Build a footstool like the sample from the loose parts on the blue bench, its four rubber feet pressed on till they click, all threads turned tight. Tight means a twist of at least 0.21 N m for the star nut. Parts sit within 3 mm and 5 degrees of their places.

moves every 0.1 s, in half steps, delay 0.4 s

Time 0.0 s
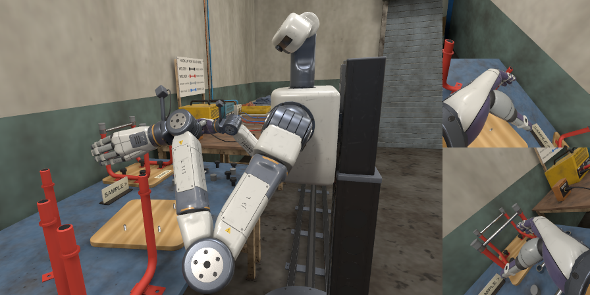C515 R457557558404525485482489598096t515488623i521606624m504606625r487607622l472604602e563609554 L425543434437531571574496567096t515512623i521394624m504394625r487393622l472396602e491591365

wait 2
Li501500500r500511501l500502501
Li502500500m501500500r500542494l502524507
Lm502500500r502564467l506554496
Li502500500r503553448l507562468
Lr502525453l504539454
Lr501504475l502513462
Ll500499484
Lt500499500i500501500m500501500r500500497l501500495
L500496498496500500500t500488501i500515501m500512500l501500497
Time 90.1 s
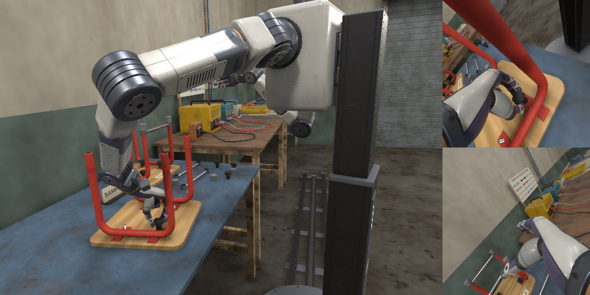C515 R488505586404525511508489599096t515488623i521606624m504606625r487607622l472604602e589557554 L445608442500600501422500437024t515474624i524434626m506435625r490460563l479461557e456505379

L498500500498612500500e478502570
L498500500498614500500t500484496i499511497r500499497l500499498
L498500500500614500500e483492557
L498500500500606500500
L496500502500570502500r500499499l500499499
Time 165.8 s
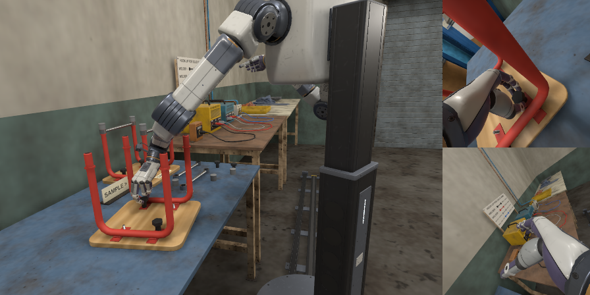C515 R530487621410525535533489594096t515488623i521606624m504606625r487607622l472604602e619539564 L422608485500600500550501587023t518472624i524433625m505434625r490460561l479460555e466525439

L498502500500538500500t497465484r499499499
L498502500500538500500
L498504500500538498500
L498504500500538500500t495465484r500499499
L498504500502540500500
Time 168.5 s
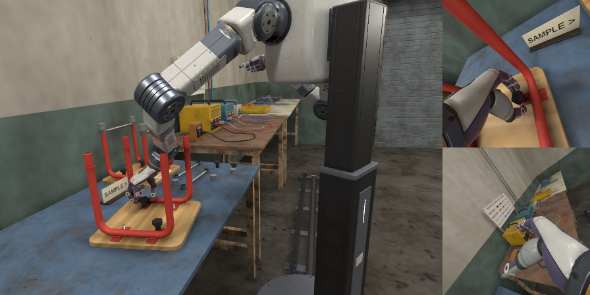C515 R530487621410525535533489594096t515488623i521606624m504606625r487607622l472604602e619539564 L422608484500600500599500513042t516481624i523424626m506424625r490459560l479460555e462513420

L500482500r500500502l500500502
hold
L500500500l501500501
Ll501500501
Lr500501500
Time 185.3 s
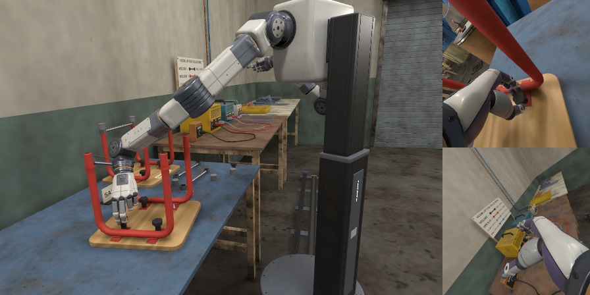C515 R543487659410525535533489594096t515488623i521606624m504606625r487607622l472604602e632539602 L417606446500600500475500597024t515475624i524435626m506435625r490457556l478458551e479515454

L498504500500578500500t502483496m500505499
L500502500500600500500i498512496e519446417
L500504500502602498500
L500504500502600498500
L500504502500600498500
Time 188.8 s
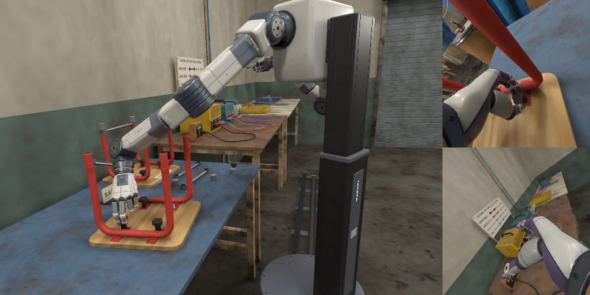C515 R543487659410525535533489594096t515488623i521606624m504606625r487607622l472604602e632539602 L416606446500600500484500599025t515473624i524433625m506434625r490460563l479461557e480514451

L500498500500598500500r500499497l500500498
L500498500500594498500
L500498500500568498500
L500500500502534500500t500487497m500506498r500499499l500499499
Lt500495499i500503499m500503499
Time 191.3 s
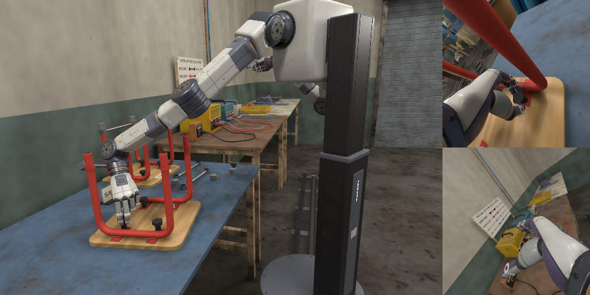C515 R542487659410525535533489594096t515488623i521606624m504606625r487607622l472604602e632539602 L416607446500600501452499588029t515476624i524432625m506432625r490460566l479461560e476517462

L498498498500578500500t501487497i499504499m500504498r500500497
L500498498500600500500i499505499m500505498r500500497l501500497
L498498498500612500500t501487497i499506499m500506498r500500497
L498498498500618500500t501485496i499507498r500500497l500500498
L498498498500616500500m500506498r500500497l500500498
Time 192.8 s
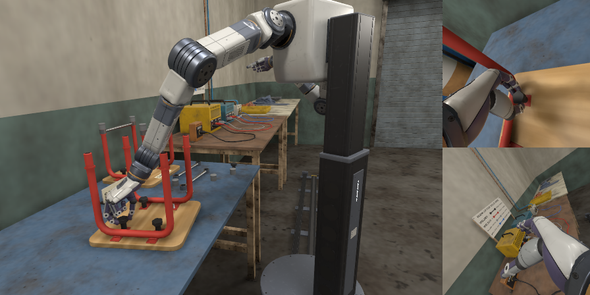C515 R542487659410525535533489594096t515488623i521606624m504606625r487607622l472604602e632540602 L417607445501600500591499541025t516473624i524432625m506434625r490460558l479460552e482492431

L500500500500412500500m500497500r500500502l501500502
L500500500500406500500t500501500i501499500r500500503l501500503
L500500500500404500500m501497500r500500503
L500500500500404500500e491560557
L500500500500404498500i500499500r500500502l500500502
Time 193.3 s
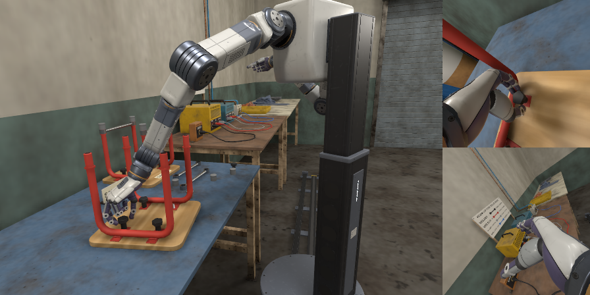C515 R543487659410525535533489594096t515488623i521606624m504606625r487607622l472604602e632540602 L416607445500600500582500557035t515479624i523428625m506430625r490461559l478461553e483495432

L500500500498404498500t500498500i500502500m500503500r500499504l500500504
L500502502500404500500t500496500i500504500m500504500l500500503
L500500502500406500500m500504500
L502500502498434498500i500504500m500504500
L504500502498468498500t499498500i500504500m500504500
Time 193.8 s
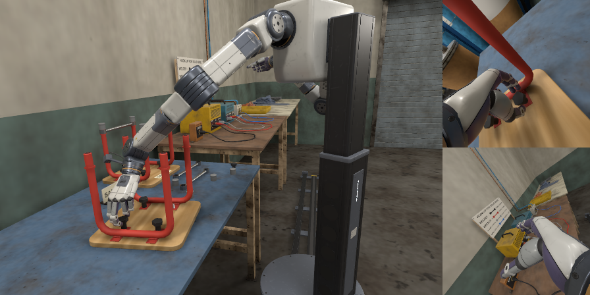C515 R543487659410525535533489594096t515488623i521606624m504606625r487607622l472604602e632539602 L416606445499600501513499599038t515479624i524427625m506426625r490461562l479461556e482510444

L502500498498490500500t499498500i500501500m500504500
Lt500498501i500499500m500504500
L498500498500526500500t500502500m500504500
L498500498500560500500t501497500i499503500m500501500
L500500498500584500500t501491498i499506499m500504498r500500498l500500498
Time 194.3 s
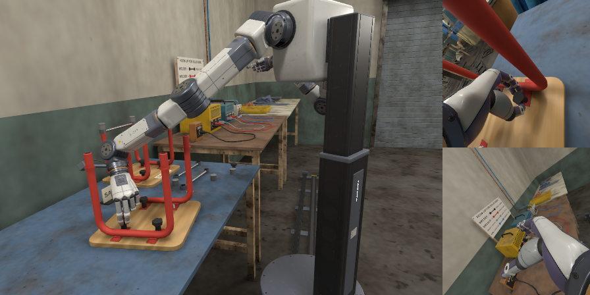C515 R542487659410525535533489594096t515488623i521606624m504606625r487607622l472604602e632539602 L416607446500600501451500587029t515476624i524431625m506432625r490460566l479461559e475516464

L498500500500592500500t501484496i499509498m500506497r500500497l501500497e528460408
L498500500500594500500t501484496m500507497
L500500500502594500500t501483496i499508498m500508497r500500497l501499497
L500498500502594500500t501484496r500500497
L500498500500596500500l500500498
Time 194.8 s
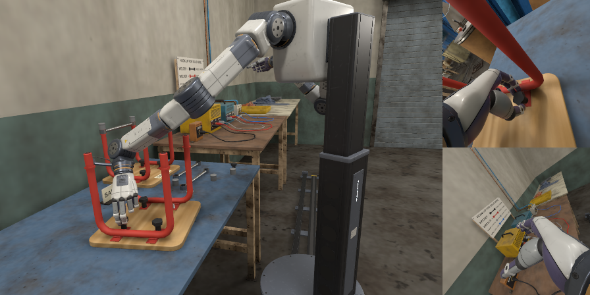C515 R543487659410525535533489594096t515488623i521606624m504606625r487607622l472604602e632539602 L417607446500600500481500598027t516475624i523433625m506434625r490460565l479461559e480515452

L500500502500596500500r500500497l500500498
L500498502502596500500t500487497i499507499m500507498l500500498
L500500502502572500500t500486496i499508498m500508497r500499497l500499498
L502500502500536500500
L502500502500512500500t500493499i499504499m500504499r500500499
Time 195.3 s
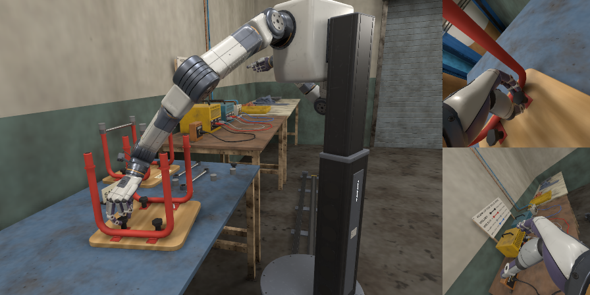C515 R543487659410525535533489594096t515488623i521606624m504606625r487607622l472604602e632539602 L416607445500600500560500580024t516474624i524434625m506435625r491460561l479460555e483501435

Lt500501500i499500500m500500499r500501501l500501501
L500500502502502500500t500503500i500498500m500498500
Lt500505500i500496500m500496500
L500500500500478500500t500506500i500495500m500494500r500500502l500500502
L498500500500440500500t500504500i500495500m500494500r500500503l500500503e497526516
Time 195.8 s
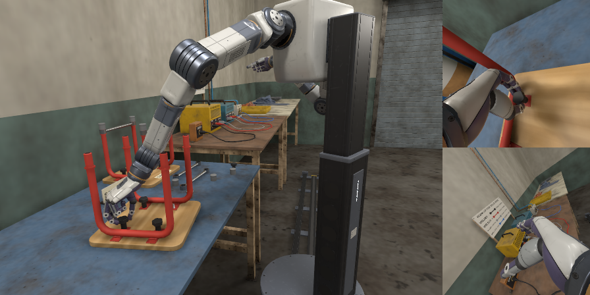C515 R542487659410525535533489594096t515488623i521606624m504606625r487607622l472604602e632539602 L416607445500600499592500540025t515473624i524433625m506434625r491459557l479459552e483493431

L498500500500412500500i500497500m500496500r500501503l500500503
L500500500500404500500m500499500r500500502l500500503
L500500500500402500500r500500502l500500503
L500500500500404500500r500500502l500500502
L502502500500404500500l500500502
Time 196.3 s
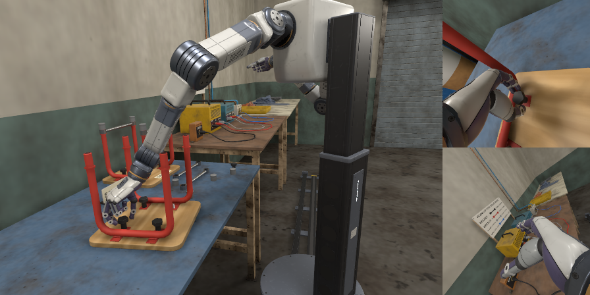C515 R543487659410525535533489594096t515488623i521606624m504606625r487607622l472604602e632539602 L416606446500600500584500554037t515479624i524427626m506427625r491460560l478460555e483495432

L502502500498404498500i500502500m500501500r499499503l501500501
L500500500498404498500t500496500i500506500m500505500
L500500502500404500500
L502500502500428500500i500506500m500505500
L504500502500464498500t500497500i500506500m500505500
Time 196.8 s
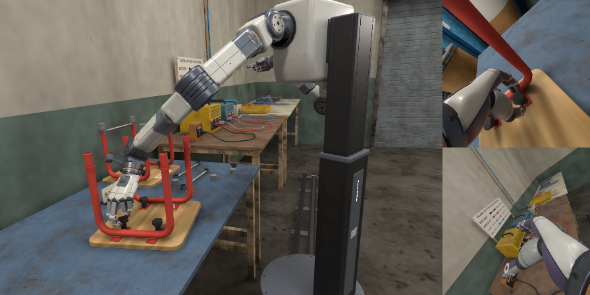C515 R543487659410525535533489594096t515488623i521606624m504606625r487607622l472604602e632539602 L416606445499600501517499599039t515480624i524426626m506426625r491461564l478461559e483510443

L502500498498490500500t500497500i500506500m500505500
Lt500497500i500501499m500505500
L500500500t499500500i500502499m500501500
L498500500500510500500t500493499i499505499m500502499r500500499
L498500500500540500500t501486497i499509498m500505497r500500497l500500497e518490449
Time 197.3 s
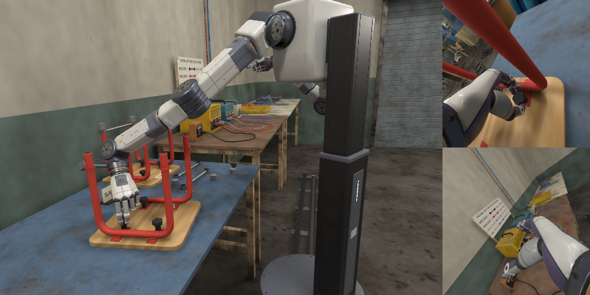C515 R542487659410525535533489594096t515488623i521606624m504606625r487607622l472604602e632539602 L416607446500600501452499588029t515476624i524433626m506432625r490460566l479461559e476517462

L498500500500572500500t501487497
L500500498500596500500r500500497
L500500500500608500500m500506498r500500497l501499498
L500500500500614500500l501499498
L500500500500618498500t501486497i498509498r500500497l501499498e506422426
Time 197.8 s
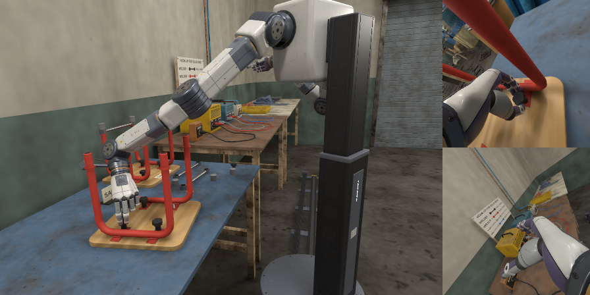C515 R542487659410525535533489594096t515488623i521606624m504606625r487607622l472604602e632539602 L416607446500600500461500592026t515475624i524434626m506434625r490460565l479461559e477516459

L500500502500618498500t501484496m499506498r500499497l500500498
L500500502502616500500t501483496i498510498m499507498l500500498
L502500502502588500500i499511497r500499497l500500498
L502500502502546500500t501485496i499510497
L502500502500514500500t500493498i499506498m500504498r500500499
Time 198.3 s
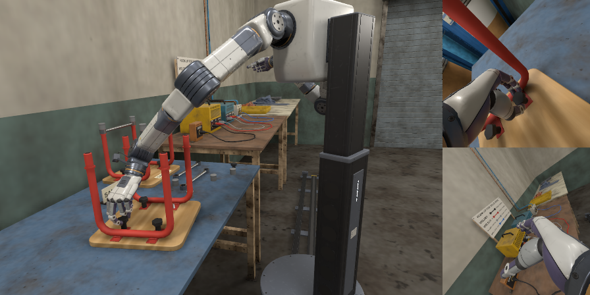C515 R543487659410525535533489594096t515488623i521606624m504606625r487607622l472604602e632539602 L416607445500600500551500586025t515475624i524435626m507435625r490460561l479460555e483503437

L502500502500504500500t500501500i499500500m500500499r500500501l500500501
L502500502500502500500t500503500i499498500m500498500
L500500500t500506500i500497500m500497500
L498500500502478500500t500508500i500493499m500494500r500500502l500500502
L496500498502440500500t500504501i500494499m501494500l501501504
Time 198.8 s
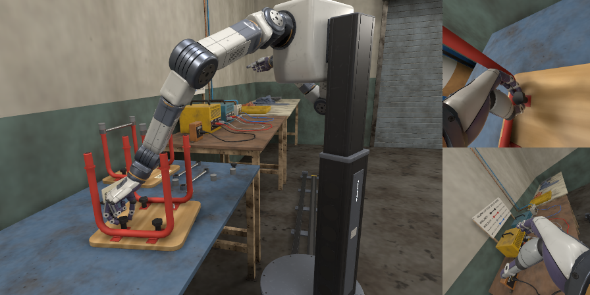C515 R542487659410525535533489594096t515488623i521606624m504606625r487607622l472604602e632540602 L416607445500600500592500540025t516474624i524433626m506434625r490459557l479459552e483493431

L496500500500412500500t500501500e500546526
L500502500498404500500i500499500m501498500r500500502l500501504
L500500500498404500500i500501500l500501502
L500500498500404500500i500502500m500501500r500500502l500500502
L500500500500404500500r500500502
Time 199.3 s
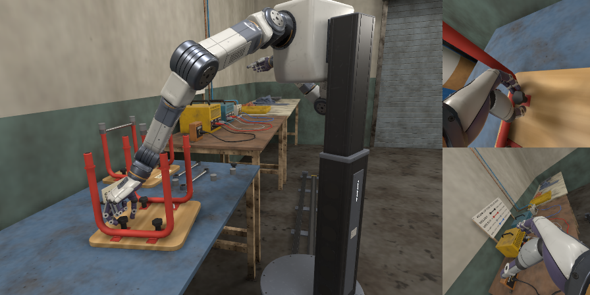C515 R543487659410525535533489594096t515488623i521606624m504606625r487607622l472604602e632540602 L416606446500600501584499554039t515481624i524426626m506427625r490459560l478460555e483495431

L500500500500404500500m500502500r500501504
L500500500498404500500t499496500i500505500m500505500
L500500500498404500500m500505500
L502502502500426498500i500505500m500505500
L502500502500460498500t500497500i500505500m500506500
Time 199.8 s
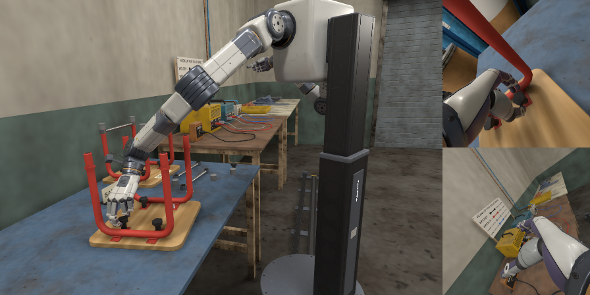C515 R543487659410525535533489594096t515488623i521606624m504606625r487607622l472604602e632539602 L416607445500600501516499599039t516480624i523426625m507426625r490459563l478461559e483510443

L502500500498486500500t500497500i500505500m500505500
L500500500498496500500i500501500m500506500
L500500498500518500500i500502499m500502499
L498500500500552500500t501490498i499505499m500504498r500499498l500500499
L498500500500580502500t501486497i499508498m499506497r500500497l501500497e537478401
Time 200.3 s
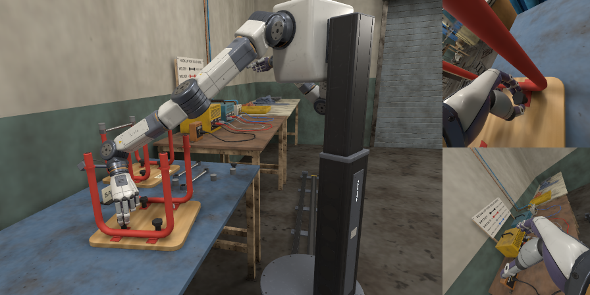C515 R542487659410525535533489594096t515488623i521606624m504606625r487607622l472604602e632539602 L416607446500600501451499587029t515476624i524432626m507432626r490460566l479460559e476517463

L500500500500592500500t501488497i499506498
L500498500500596500500t501488497i499507498r500500497
L500498500500596500500t501486496m500507497r500500497l500500498
L500498500502594500500t501485496i499508498l500500498
L500498500502596498500r500500497l500500498
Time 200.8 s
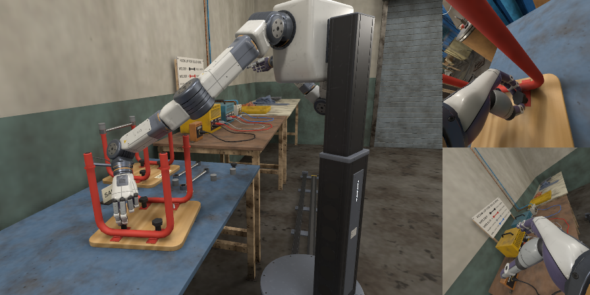C515 R542487659410525535533489594096t515488623i521606624m504606625r487607622l472604602e632539602 L416607446500600500478500597025t515474624i524433626m506434626r490460564l479460558e480515453

L500498500500594500500t500485496l500499498
L500498502500594500500r500499497l500499498
L500498502500578500500e492452481
L502498502502544500500m500508497l500499498
L502500502502516500500t500492498i499505499m500504498l500500499
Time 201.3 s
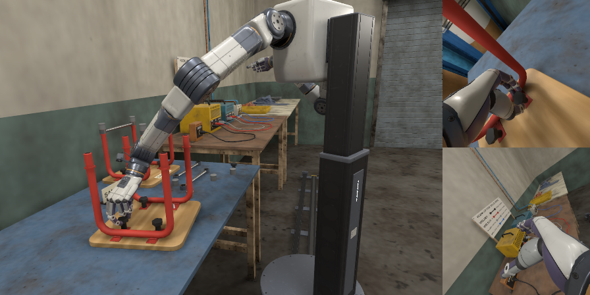C515 R542487659410525535533489594096t515488623i521606624m504606625r487607622l472604602e632539602 L416607445500600500558500582024t516474624i524434625m506435625r491460560l479460554e484502435

L502500502502504500500t500499500i500501500m500501500r500500501l500500501
L500498500500502500500t500503500i500498500m500499500
L500500500500502500500t500505500i500497500m500497500
L498500502500484500500t500507500i500495499m500493499r500500502l500500501
L498500500500448502500t500505500i500495499m501492499l500500502
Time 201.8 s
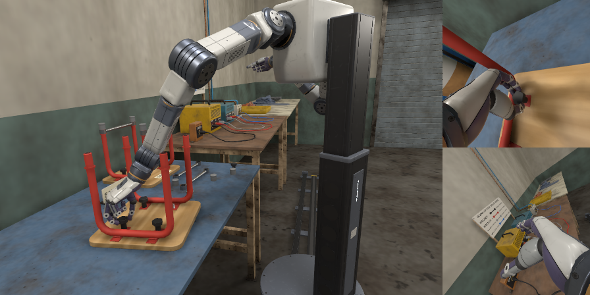C515 R542487659410525535533489594096t515488623i521606624m504606625r487607622l472604602e632540602 L416607446500600500592500540024t515473624i524433625m506434625r491459557l478459552e483492431

L498500500500418502500i500496500m501494500l500500503
L500500500500406500500i500499500m501499500r499500502l501502505
L500500500500402498500l501502503
L500500498500402500500r500500502l501501503e493562554
L502502500500404500500r500500502l500500502
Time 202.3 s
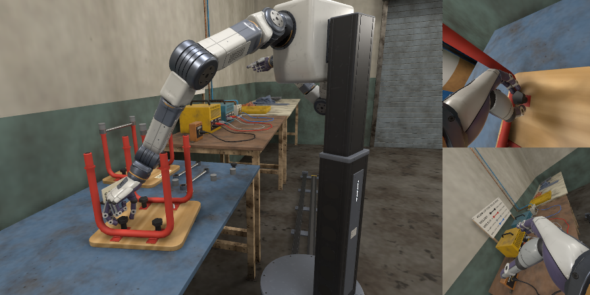C515 R543487659410525535533489594096t515488623i521606624m504606625r487607622l472604602e632540602 L416607446500600500586500552037t515479624i524427625m506427625r491459560l478459554e483494432

L500500500498404500500r500500502
L500500500500404498500t500496500i500504500m500505500r500500504
L500500500500406500500r500500503
L502502502498422500500
L502500502498456498500t500497500i500504500m500505500
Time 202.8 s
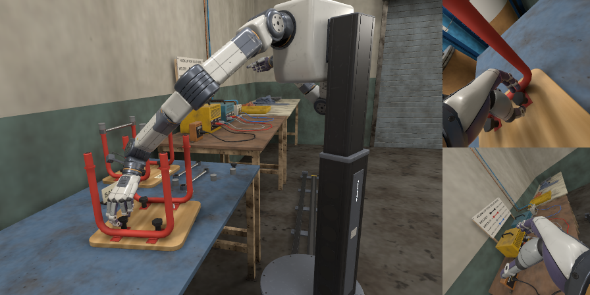C515 R543487659410525535533489594096t515488623i521606624m504606625r487607622l472604602e632539602 L416607445499600501520499598039t515480624i524426625m507426625r490460563l479461559e483509442

hold
L502500498t500497500i500504500m500505500
Lt500502500i500504500m499500500
L500500500500502500500m500499500
L498500500500530500500t500496499i499500500m500502499
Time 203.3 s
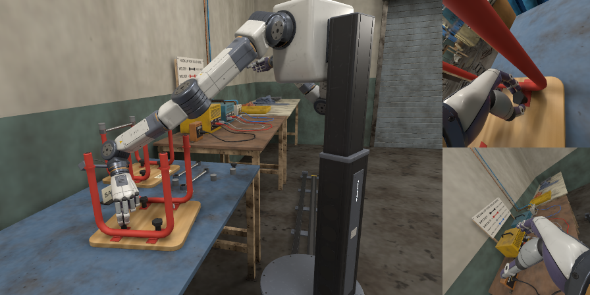C515 R542487659410525535533489594096t515488623i521606624m504606625r487607622l472604602e632539602 L416607446500600501452499588030t515476624i524430625m507431625r490460566l479461560e476517463

L498500500500564502500t500488498i499503499m500506498r500500497l500500498
L500500498500590500500l501500497e537470399
L500498498500606500500i499505498r500500497
L500500500500614500500t500489497i499506498m500506498r500500497l501499497
L500500500500616500500t500487497m500506498r500500497
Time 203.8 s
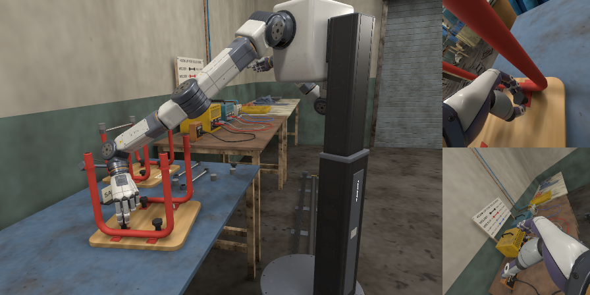C515 R542487659410525535533489594096t515488623i521606624m504606625r487607622l472604602e632539602 L416607446500600500458500591029t515477624i524434625m506433625r490460566l479461560e477517461

L500498500502616498500t500485497i499507499m500507498l500500498
L500498500502618498500t500485496r500500497l500500498e494420455
L500500502502602500500i499508498m500508497l500500498
L502500502500560500500r500499497l500499498
L502500502500522500500t499492498i500505499m500505498r500500499l500500499
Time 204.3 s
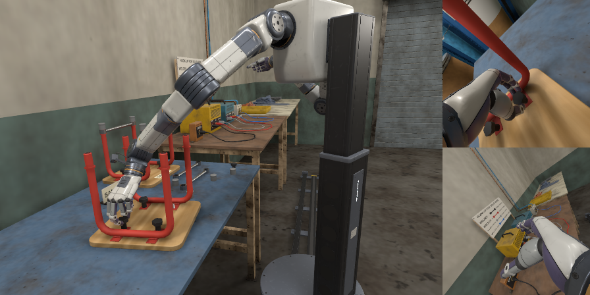C515 R543487659410525535533489594096t515488623i521606624m504606625r487607622l472604602e632540602 L416607445500600500545500589025t516474624i523434625m506435625r490460561l479460556e484505438

L500500502502506500500t500499500i500501500m500501500r500500501l500500501
L500500500502504500500t500503500i500499500m500499500
L500500500t500505500i499497500m500497500
L498500500500488500500t500507500i499495500m500493500r500500502l500500501
L496500500500452502500t499505500i500495499m500493499l501501502
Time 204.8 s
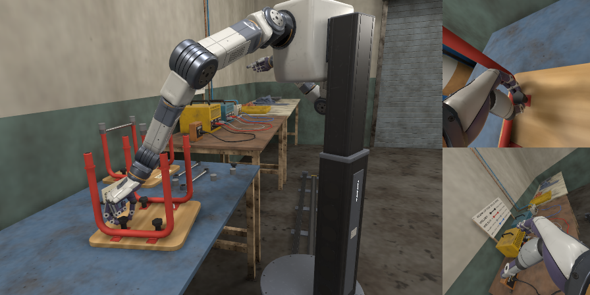C515 R542487659410525535533489594096t515488623i521606624m504606625r487607622l472604602e632539602 L417607446501600499591500541025t516473624i524432625m506434625r490459558l479460553e483493431

L496500500500420502500i500497500r500500502l501502503
L498500500500406500500m500499500r500500502
L500500500500404500500r500500502l500500502e499558540
L500500500500404500500i500501500r500500502l500500502
L498500500500404500500r500500502
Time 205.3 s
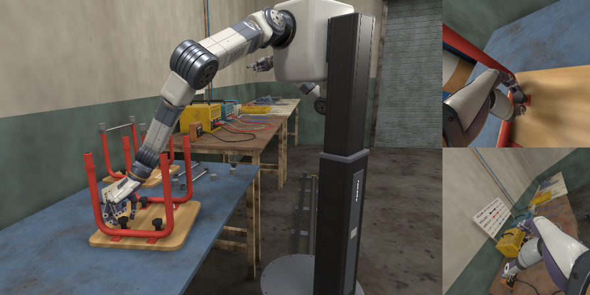C515 R543487659410525535533489594096t515488623i521606624m504606625r487607622l472604602e632539602 L417607445500600500586500550037t516480624i523427625m506427626r491460561l479460555e483494431

L498500500500404500500t500500501r499500502
L500500500498404500500t500496501i500505500m500505500r499500502l500499501
L500500500498406498500
L502500502500416498500t500495500i500505500m500505500r500500501
L502500502500448500500t500495500i500505500m500506500
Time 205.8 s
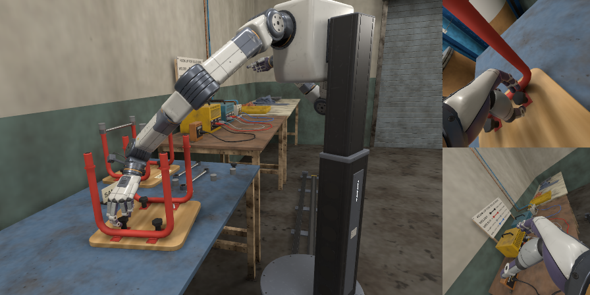C515 R543487659410525535533489594096t515488623i521606624m504606625r487607622l472604602e632539602 L416607445500600501522499598039t515480624i523426626m506426625r491460564l479462558e483509442

L502500500498478500500t500495500i500505500m500505500
Lt500495500i500501500m500506500
L500500498500508500500t500495499i500502499m500502499
L498500498500538500500t501488496i499506498m500504497r500499498l500500498
L498500498500570500500t501487496m500505497r500500497
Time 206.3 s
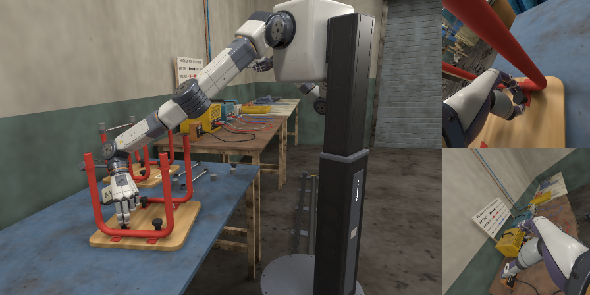C515 R542487659410525535533489594096t515488623i521606624m504606625r487607622l472604602e632539602 L416607446500600501452499588029t515476625i523431626m506432626r490460566l479461559e476517463

L500500498500588500500t501487496l501500497e535470403
L500498498500594500500t501486496i499507498m500506498r500500497
L500498500500596500500t501484496i499508498m500507498r500500497l501499498
L500498500500598500500t501483495l501500498
L500498500500598500500r500500497l500500498
